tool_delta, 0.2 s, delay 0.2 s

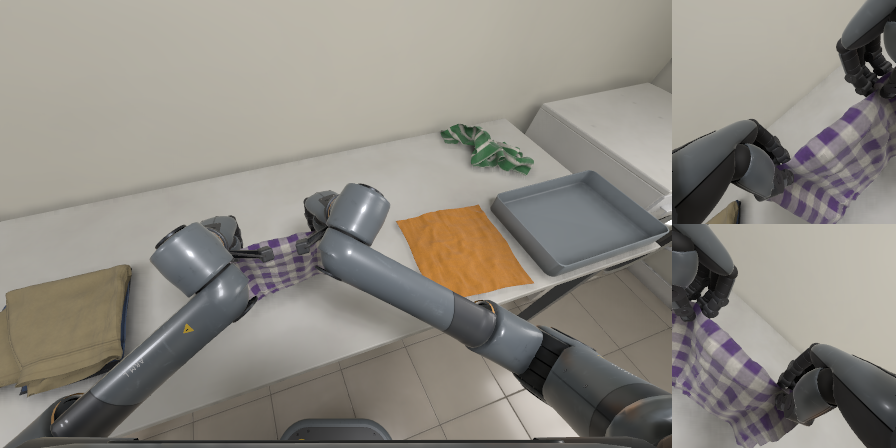R -34 500 374, -4 100 9, -43 -10 90, 0, tips 17 43 121, 25 59 125, 6 60 124, -13 54 121. L -202 498 317, -4 100 8, 27 9 -96, 0, tips 17 -42 122, 24 -58 125, 6 -58 124, -13 -52 121. Base. Head 0 52. Camera 1503, 0 78 62, 100 0 0

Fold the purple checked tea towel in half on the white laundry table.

R500500500t503521490i499483493m500494497r500501500 L500500500t503477489i499516494m500509496r500500500 B500500500 E499500
